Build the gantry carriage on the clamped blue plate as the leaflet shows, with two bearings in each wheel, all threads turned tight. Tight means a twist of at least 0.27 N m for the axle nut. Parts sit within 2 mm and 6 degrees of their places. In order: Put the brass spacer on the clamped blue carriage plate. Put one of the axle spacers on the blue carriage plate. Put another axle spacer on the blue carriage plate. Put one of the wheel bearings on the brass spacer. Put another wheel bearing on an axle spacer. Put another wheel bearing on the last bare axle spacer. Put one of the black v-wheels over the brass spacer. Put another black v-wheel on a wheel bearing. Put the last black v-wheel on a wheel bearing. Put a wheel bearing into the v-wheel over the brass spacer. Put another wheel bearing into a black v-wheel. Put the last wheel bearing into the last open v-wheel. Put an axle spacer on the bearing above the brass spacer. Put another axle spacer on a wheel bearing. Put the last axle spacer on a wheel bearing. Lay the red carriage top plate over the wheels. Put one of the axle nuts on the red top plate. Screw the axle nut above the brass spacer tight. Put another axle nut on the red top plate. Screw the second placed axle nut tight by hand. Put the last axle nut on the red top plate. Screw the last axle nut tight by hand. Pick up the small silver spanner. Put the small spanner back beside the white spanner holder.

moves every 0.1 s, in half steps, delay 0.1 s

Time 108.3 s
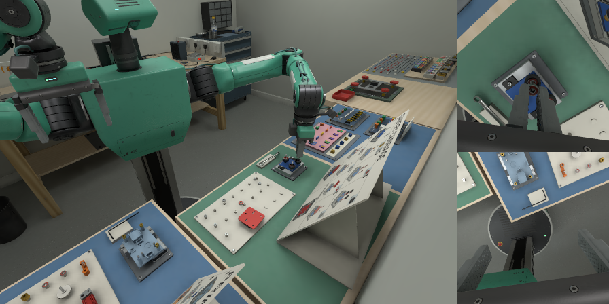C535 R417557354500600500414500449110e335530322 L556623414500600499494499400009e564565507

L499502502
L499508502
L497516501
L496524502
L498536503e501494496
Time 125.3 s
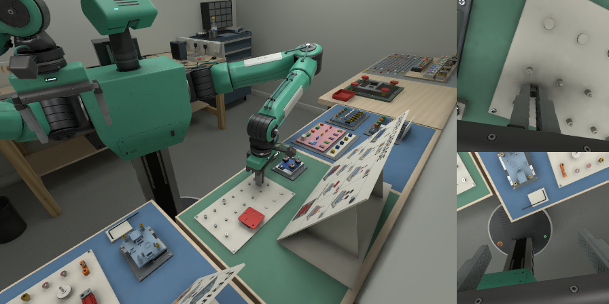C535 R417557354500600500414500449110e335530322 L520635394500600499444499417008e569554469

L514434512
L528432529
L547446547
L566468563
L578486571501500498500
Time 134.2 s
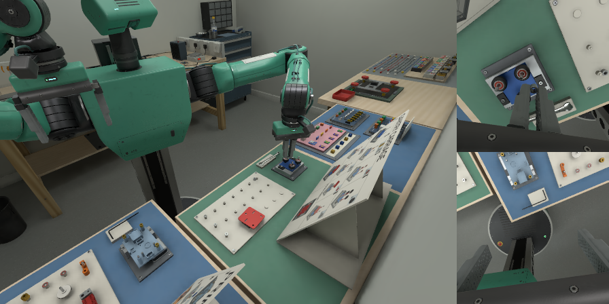C535 R417557354500600500414500449110e335530322 L549620412499600499401499489008e566563504

L547504530
L527508517
L512508508
hold
L497500501
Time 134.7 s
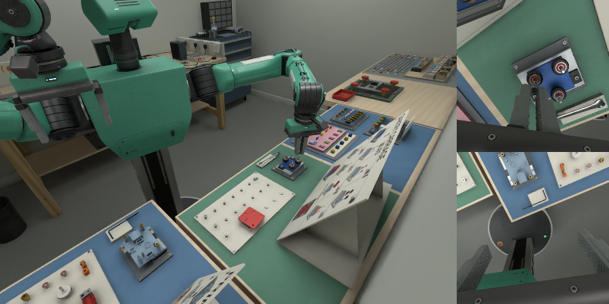C535 R417557354500600500414500449110e335530322 L557622416500600499401500489008e564566509

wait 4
L496496499
hold
hold
L497498501
hold
L497500501
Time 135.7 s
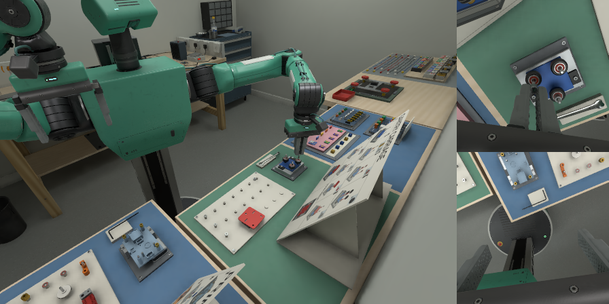C535 R417557354500600500414500449110e335530322 L556622416500600499401500489008e564566509

L499504502
L498510503
L498514503
L497516501
L497516501
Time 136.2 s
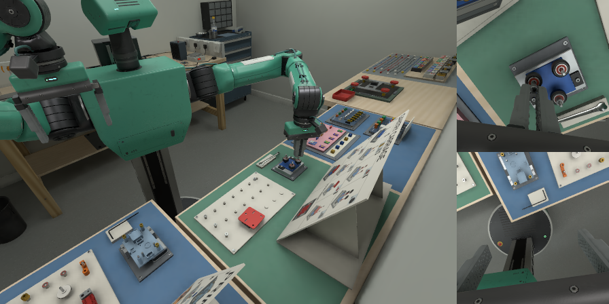C535 R417557354500600500414500449110e335530322 L556625416500600499401500489008e564567509

L499514502
L499508502
hold
hold
L497500501500500500510
L497500501500500500508
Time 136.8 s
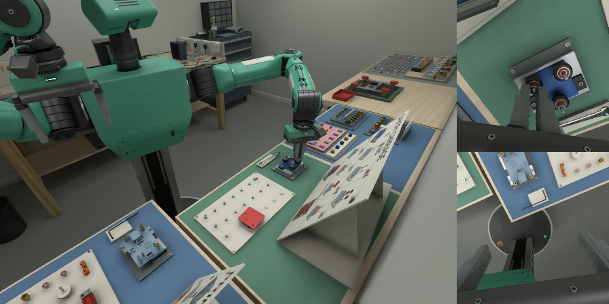C535 R417557354500600500414500449110e335530322 L556627416500600499401500489008e564567509

hold
hold
L499490502
L499476502e499490497
L488468496500506500500e502482494
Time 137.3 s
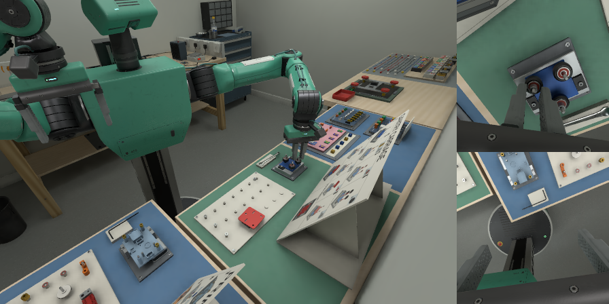C535 R417557354500600500414500449110e335530322 L556627416500600499401500489016e564567509

L472470491500518500500e505486482
L449478482501534498500e510482468
L423486471501548498500e515474450
L406492464500558500500e516462435
L400498462500566500500
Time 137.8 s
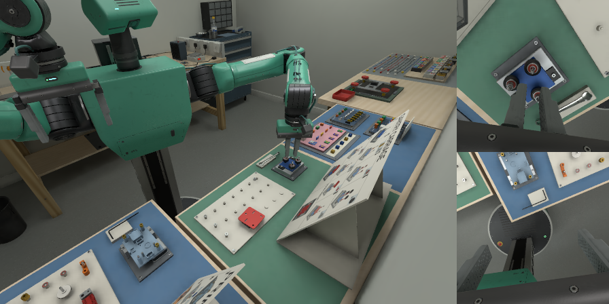C535 R417557354500600499414500449110e335530322 L544621411501600499402501518016e567560499

L401502463500568500500
L401508463499568502500
L413520467499564502500
L431536474500558500500
L455540484500546500500e504496442
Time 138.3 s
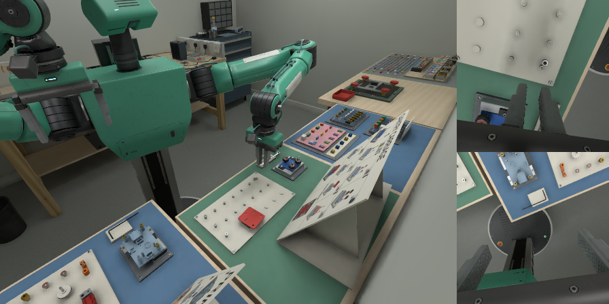C535 R417557354500600500414500449110e335530322 L521623402501600500427501569016e569554480

L477532494499532502500
L493520500499518502500
hold
hold
L499498502
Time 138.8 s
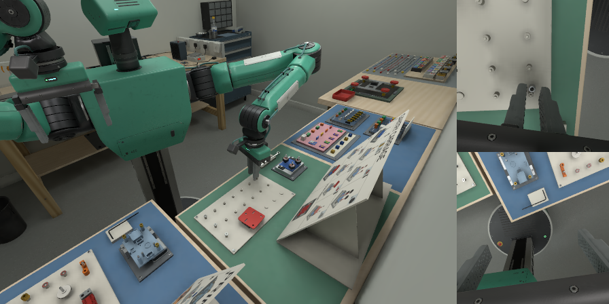C535 R417557354500600500414500449110e335530322 L515631400500600500448500586016e569554471

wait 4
L501500503
hold
L499498502
hold
L497500501
L496510502
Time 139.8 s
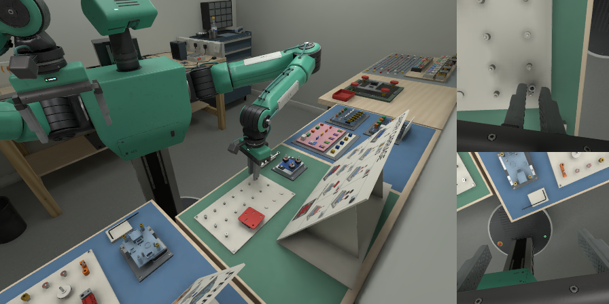C535 R417557354500600500414500449110e335530322 L515631400500600500448500585016e569554472

L494520501
L496524499
L497520501
L499510502
hold
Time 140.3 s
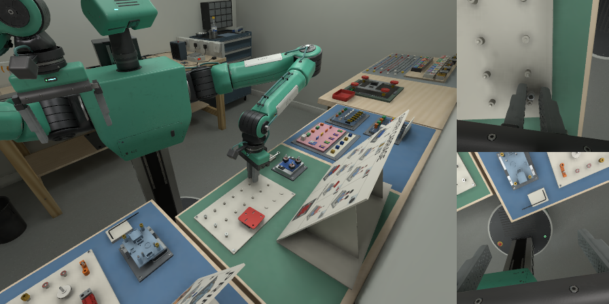C535 R417557354500600500414500449110e335530322 L514636400500600500448500585016e570556470

hold
L499498502500500500483
hold
hold
hold
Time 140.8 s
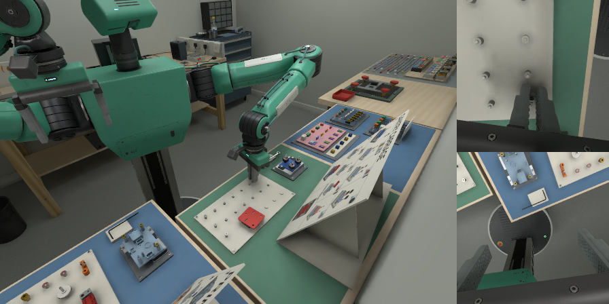C535 R417557354500600500414500449110e335530322 L514636400500600500448500585008e570557470

L499496502
L499484502
L499468502
L509446504
L524430507e495476535
L550438513
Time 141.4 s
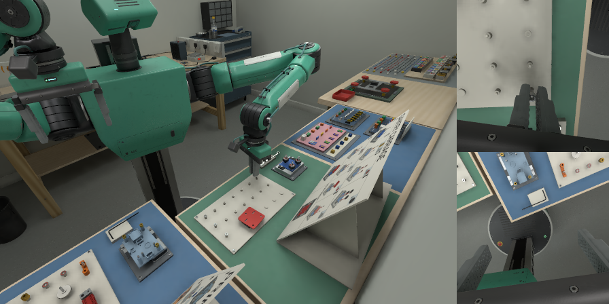C535 R417557354500600500414500449110e335530322 L516628400500600500448500585008e569555473

L573456517
L593478520
L601492523499500497500
L592500522
L575504518
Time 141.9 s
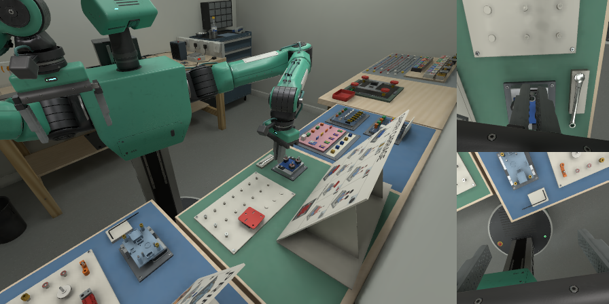C535 R417557354500600500414500449110e335530322 L541620405500600499448501585008e568559494

L548510511e495504521
L524512507e497498508
L508506503e500502500
hold
hold
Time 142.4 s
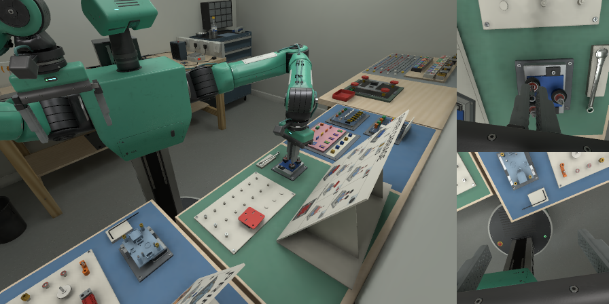C535 R417557354500600500414500449110e335530322 L548622407500600499448501585008e567560498

hold
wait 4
L498502499
L497508498
L497516501
L497520501
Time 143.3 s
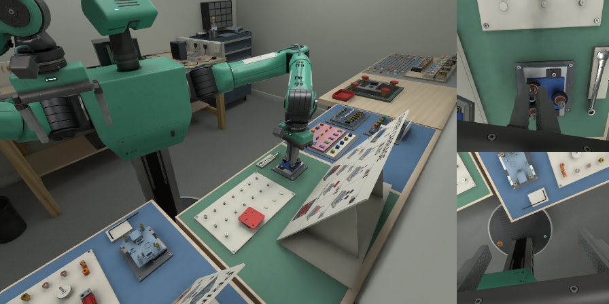C535 R417557354500600500414500449110e335530322 L548623407501600499448501585008e567561497

L497522501
L497516501
L497508501
hold
hold
hold
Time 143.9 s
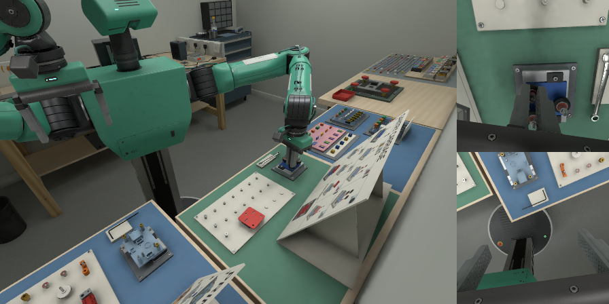C535 R417557354500600500414500449110e335530322 L548627407501600499448501585008e567562497

L497500501500500500510
L497500501500500500507
hold
hold
L497494501
L497484501
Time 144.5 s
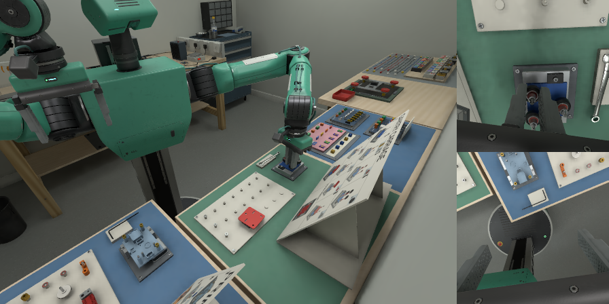C535 R417557354500600500414500449110e335530322 L548627407501600499448501585015e567562497

L497474498
L490470490500498500500
L479472478500496500500
L463480455500494500500
L448490435500490500500e510464412
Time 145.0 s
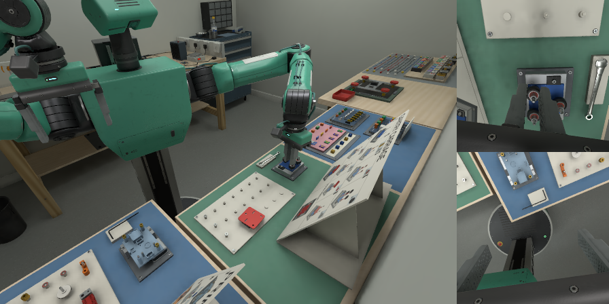C535 R417557355500600499414500449110e335530322 L544621401501600499446501584015e568558490

L439496423500488500500e506458397
L435498421499488502500e499464392
L434498423499488502500e493472391
L434498423500488500500e489478390
L435498421500486500500e481480390
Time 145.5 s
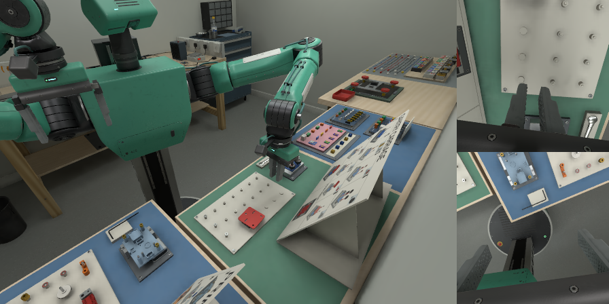C535 R417557354500600500414500449110e335530322 L529621382501600500437500578015e568550467

L437502422499486502500e475484395
L437506422497488501500e472490400
L441514427497488501500e470500403
L452526443500490500500e474508421
L465534459500490500500e479514439
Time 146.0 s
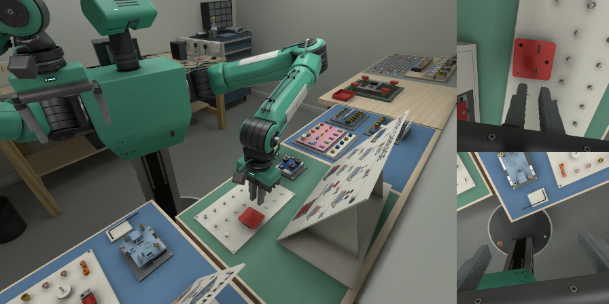C535 R417557354500600500414500449110e335530322 L512623361501600500428501569015e561546439

L480532479499492502500e488514465
L492522494e496512485
L499510502
L501502503
hold
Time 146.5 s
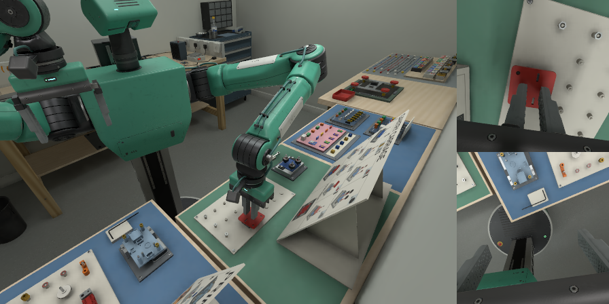C535 R417557354501600500414500449110e335530322 L509630356500600500425500566015e559549430

hold
hold
hold
L501498503
L502498504
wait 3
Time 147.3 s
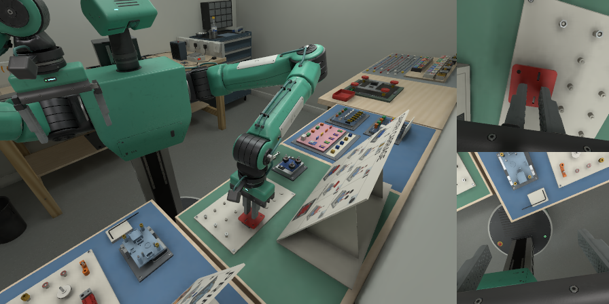C535 R417557354500600500414500449110e335530322 L509630357500600500425500566015e559549431

L499498502500500500540
L499498502500500500540
L499498502500500500539
hold
hold
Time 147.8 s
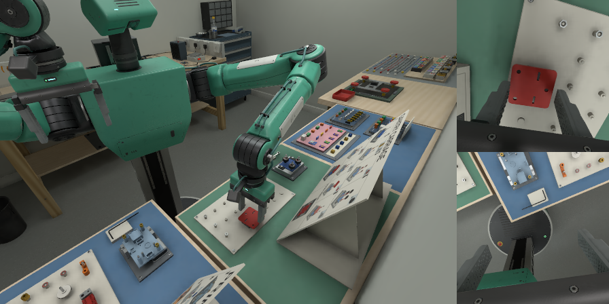C535 R417557354500600500414500449110e335530322 L509630357500600500425500566067e559549430

hold
L499500502
L501502503498498499500
L502506501
L502508501
L499512502
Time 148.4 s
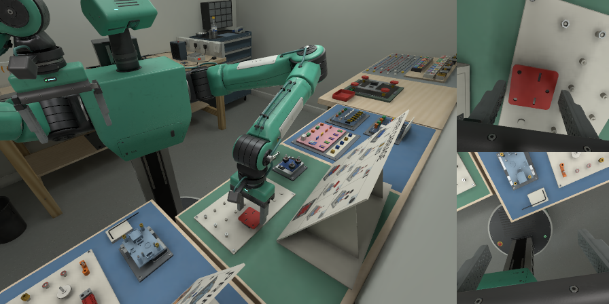C535 R417557354500600500414500449110e335530322 L509631357500600499424501566067e559549430

L499514502
L499512502501500498500
hold
L499500502500500500500
hold
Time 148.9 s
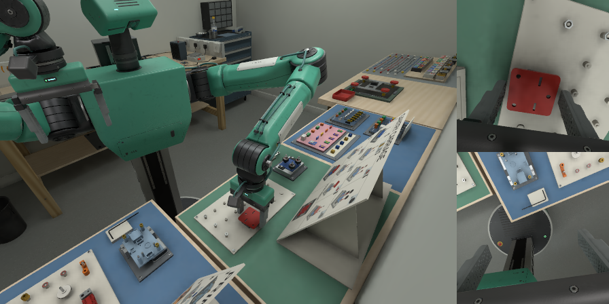C535 R417557354500600500414500449110e335530322 L509634356501600500424501565067e559551429

hold
L501498503500500500460
L501498503500500500460
L499498502500500500460
L499498502500500500490
L499492502500500500490
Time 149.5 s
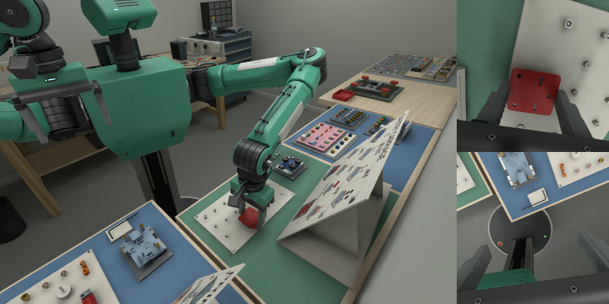C535 R417557354500600500414500449110e335530322 L509634357501600500424501565056e559551430

L499478502500500500490
L504462508
L514450522500502500500
L529450542e517476553
L543460564500502500500e526482579
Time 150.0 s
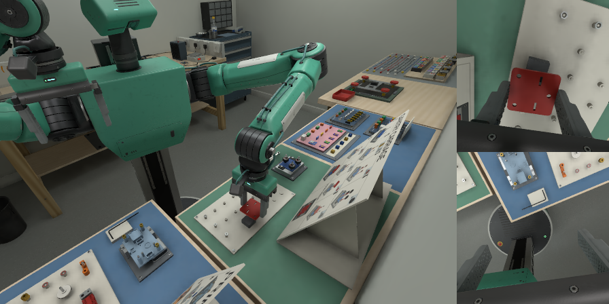C535 R417557354501600500414500449110e335530322 L513624361501600500425501566056e561546437

L554472581500502500500e530498597
L559484587500504500500e529510603
L561492588e524514606
L561496588501504498500
L559498587501504498500
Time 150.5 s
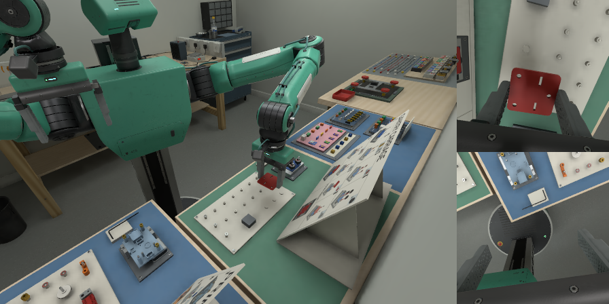C535 R417557354500600500414500449110e335530322 L527620382500600499427501568056e567547460

L559498587501504498500
L558498589
L558498589501502498500
L555500582503504499500e486534597
L549502570
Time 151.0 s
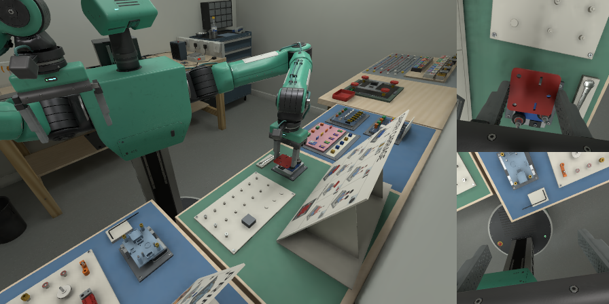C535 R417557354500600500414500449110e335530322 L543620405501600499429501571056e568558492

L534504550500502500500
L518510530
L507510515501502498500
hold
hold
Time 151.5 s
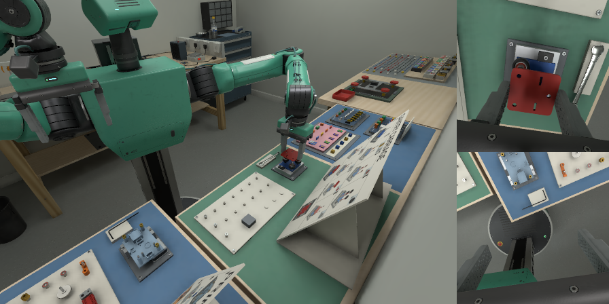C535 R417557354500600500414500449110e335530322 L550623415500600500431501572056e565565507

hold
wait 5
L497502501500498500500
L498508499
L498510499
L497510501
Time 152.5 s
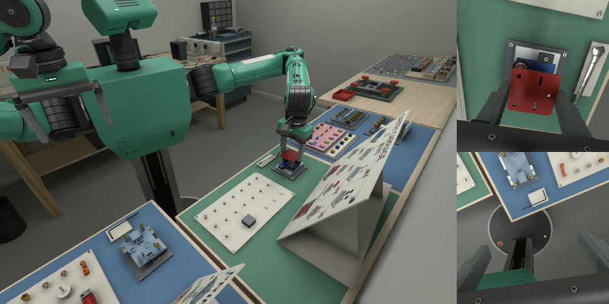C535 R417557354500600500414500449110e335530322 L550624415500600500430500572056e565565506

L496510502
L499512502
hold
hold
hold
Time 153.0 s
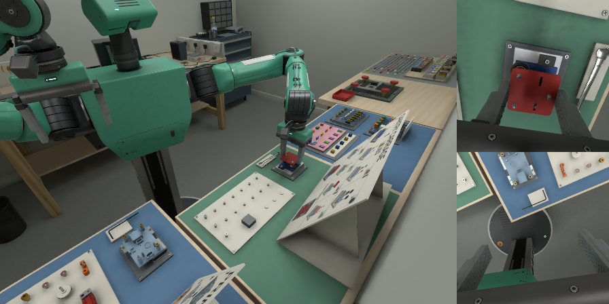C535 R417557354500600500414500449110e335530322 L550627415500600500430500572056e565565506

L497498501500500500510
L497498501500500500507
hold
hold
L499492502
L499480502
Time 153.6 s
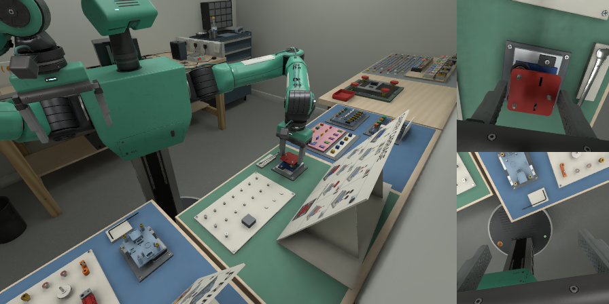C535 R417557354500600500414500449110e335530322 L550627415500600500430500572063e565565506

L489472495500494500500
L472472481500486500500
L451480466500476500500
L430488449500468500500e516456424
L416496442500462500500e516450404
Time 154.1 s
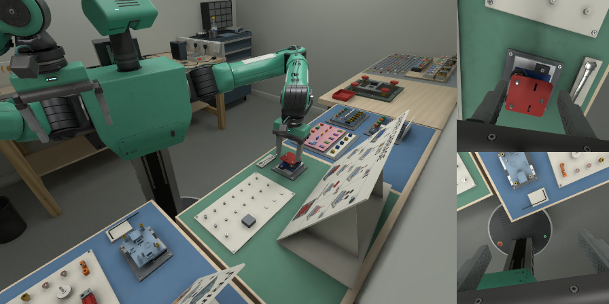C535 R417557354500600499414500449110e335530322 L544621411500600500423500564063e566562501

L411498439500456500500e511452393
L411498439499452502500e503456387
L411498439499450502500e496460386
L411498439499448502500e489464383
L411498439499446502500e482466383
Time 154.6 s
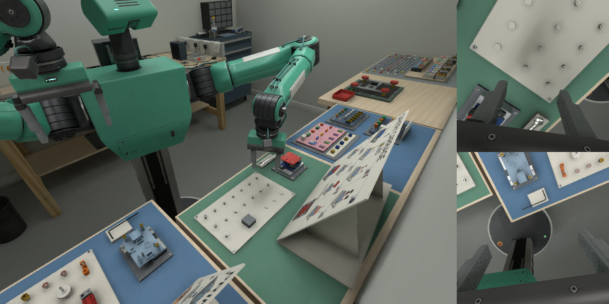C535 R417557354500600500414500449110e335530322 L521621394501600500404501526063e568549472

L411498439499446502500e473470381
L414498438499446502500e466472387
L414500438499448502500
L413500440499448502500
L413504440500450500500
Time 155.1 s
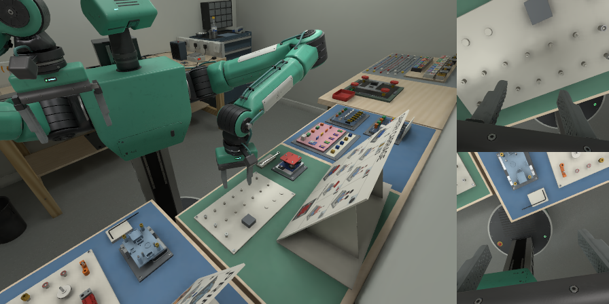C535 R417557354500600500414500449110e335530322 L496621375500600500404501471063e557539434

L414510441500454500500e441488399
L426522449499458502500e445498414
L443534463499462502500e456508433
L464538478497470501500
L485530490497480501500
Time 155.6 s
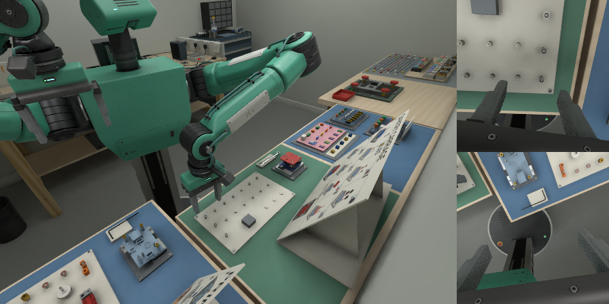C535 R417557354501600500414500449110e335530322 L476627361501600501423501436063e544539413

L497518501499488502500
L501506503
hold
hold
hold
hold
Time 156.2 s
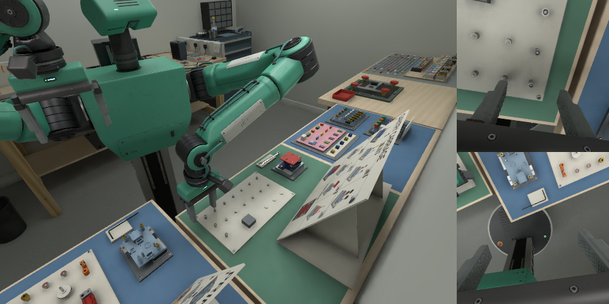C535 R417557354501600500414500449110e335530322 L475631360500600500428500430063e544540411

L503500502
hold
hold
L501498503
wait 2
L501498503500500500460
L501498503500500500460
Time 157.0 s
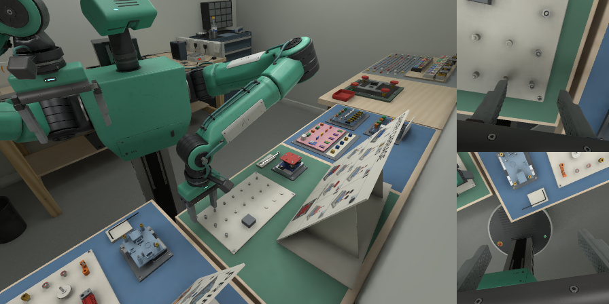C535 R417557354501600500414500449110e335530322 L476631360500600500428500430063e544540412

L501498503500500500460
L499498502500500500476
hold
hold
L501500503
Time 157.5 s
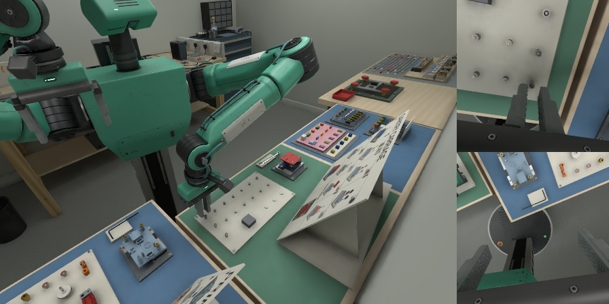C535 R417557354501600500414500449110e335530322 L476631360500600500428500430014e544540412

L502504504
L502506504
L502508504
L502512504
L501514503
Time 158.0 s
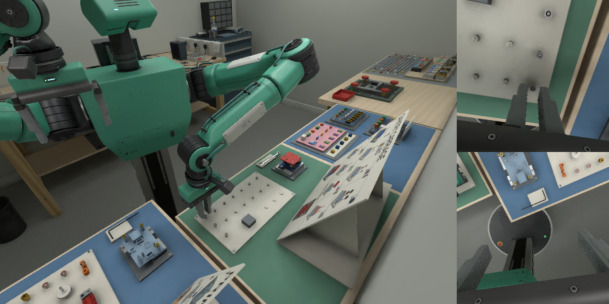C535 R417557354501600500414500449110e335530322 L476633361500600500428500430014e544542411

L501512503
hold
hold
hold
L499498502498500499486
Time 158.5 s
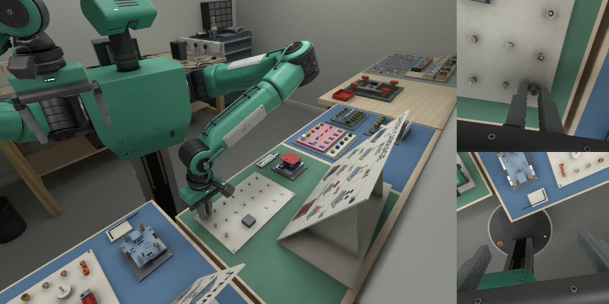C535 R417557354501600500414500449110e335530322 L476635361500600500428500430014e544543411

hold
hold
hold
L501492503
L501480503
L505464506500494500500
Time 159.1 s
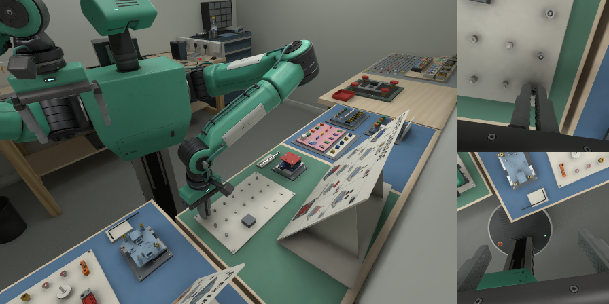C535 R417557354501600500414500449110e335530322 L476633361501600499428500430007e544542412

L517450514500484500500e509470528
L534446528502474501500
L556454546502466501500
L571470559500460500500
L578482566500456500500e545486597
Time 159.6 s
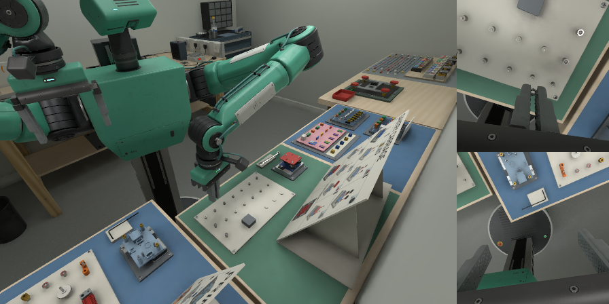C535 R417557354501600500414500449110e335530322 L487621370500600499449500414007e553535428

L580490567501452498500
L578494566501450498500
L580498567501448498500
L580498567501446498500
L580498567500444500500
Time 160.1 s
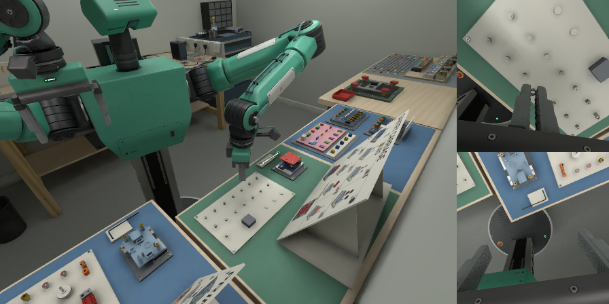C535 R417557354501600500414500449110e335530322 L507620386500600500490500400007e562536451

L580498567500444500500e524548614
L581498566501446498500e519558613
L580500567503448499500e512568613
L580498567501450498500e501568610
L580498567501452498500e492562606
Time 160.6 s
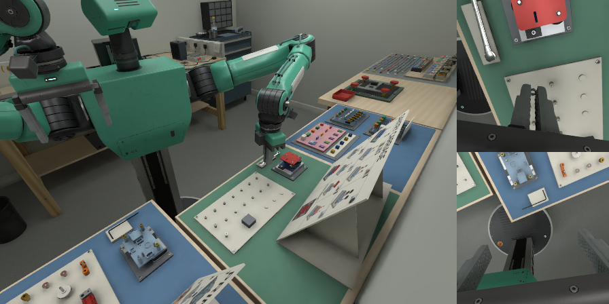C535 R417557354501600500414500449110e335530322 L529620404499600500541500409007e568549485

L573498560501456498500e486550590
L563502553501460498500e483540573
L546506539501468498500e486532551
L524510521501476498500e494524523
L510508510501484498500
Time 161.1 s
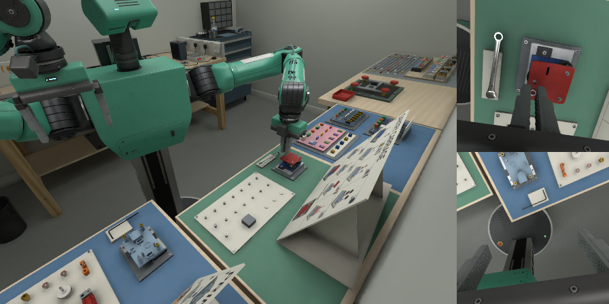C535 R417557354500600500414500449110e335530322 L545621418500600499571500430007e564564509

L503504502
hold
hold
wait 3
L496498499
hold
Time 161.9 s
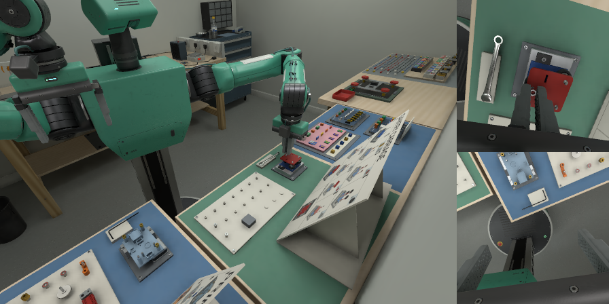C535 R417557354500600500414500449110e335530322 L546623418500600500574500433007e564565510

L496498499
hold
hold
L499502502
L499506502
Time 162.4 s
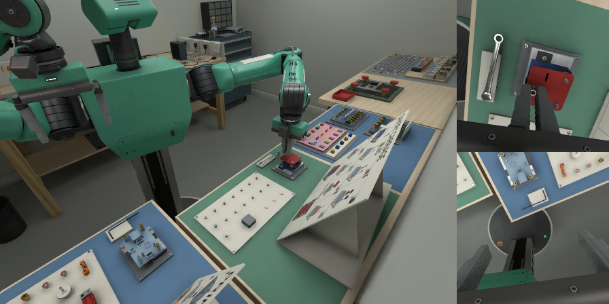C535 R417557354500600500414500449110e335530322 L546623418500600500574500433007e564565509

L497508501
L497508501
L499504502
hold
hold
